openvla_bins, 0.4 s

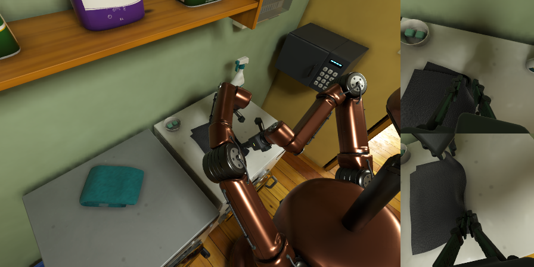R 220 63 979, -30 24 92, 82 -42 38, 4. L 86 -83 1057, -31 25 92, 81 -43 39, 31. Camera 842, 7 -60 -80

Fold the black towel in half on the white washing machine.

128 128 128 128 128 128 0 93 148 110 131 98 86 87
